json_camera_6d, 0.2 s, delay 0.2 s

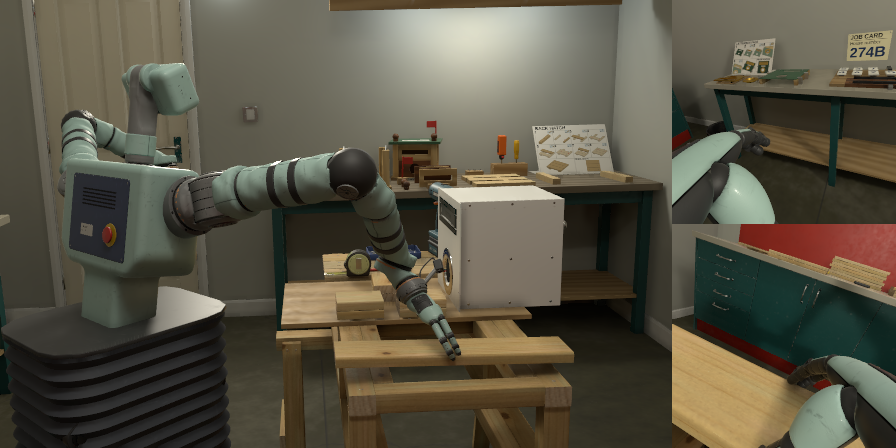R 227 239 1356, 49 86 16, 5 15 -99, 81, tips 13 2 106, 17 92 100, 2 98 101. L -669 -43 2102, -44 70 56, 67 -16 73, 81, tips 13 31 89, 17 -110 90, 3 -111 91. Base. Camera 1337, -3 -98 -20
{"right": {"position": [0.227, 0.239, 1.356], "rotation": [0.868, -0.496, -0.028, 0.054, 0.151, -0.987], "gripper": 0.081, "thumb": [0.013, 0.002, 0.106], "index": [0.017, 0.092, 0.100], "middle": [0.002, 0.098, 0.101]}, "left": {"position": [-0.669, -0.043, 2.102], "rotation": [-0.600, -0.695, 0.396, 0.667, -0.162, 0.727], "gripper": 0.081, "thumb": [0.013, 0.031, 0.089], "index": [0.017, -0.110, 0.090], "middle": [0.003, -0.111, 0.091]}, "base": [0.000, 0.000, 0.000]}

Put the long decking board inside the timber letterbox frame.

{"right": {"position": [0.230, 0.267, 1.312], "rotation": [0.857, -0.515, -0.021, 0.054, 0.131, -0.990], "gripper": 0.065, "thumb": [0.013, 0.035, 0.104], "index": [0.016, 0.082, 0.103], "middle": [0.005, 0.074, 0.105]}, "left": {"position": [-0.670, -0.044, 2.102], "rotation": [-0.601, -0.694, 0.396, 0.667, -0.163, 0.727], "gripper": 0.081, "thumb": [0.013, 0.031, 0.089], "index": [0.017, -0.110, 0.090], "middle": [0.003, -0.111, 0.091]}, "base": [0.000, 0.000, 0.000]}
